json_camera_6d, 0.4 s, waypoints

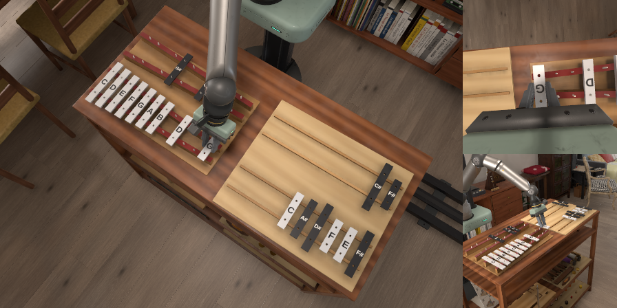R -62 -25 1068, -16 59 79, -83 -52 21, 22. Base. Camera 1942, -2 -33 -94
{"arm": {"position": [-0.062, -0.025, 1.068], "rotation": [-0.538, 0.622, -0.569, -0.827, -0.519, 0.214], "gripper": 0.022}, "base": [0.000, 0.000, 0.000]}

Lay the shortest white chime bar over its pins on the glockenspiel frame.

{"arm": {"position": [-0.064, -0.023, 1.077], "rotation": [-0.540, 0.622, -0.567, -0.826, -0.522, 0.214], "gripper": 0.013}, "base": [0.000, 0.000, 0.000]}
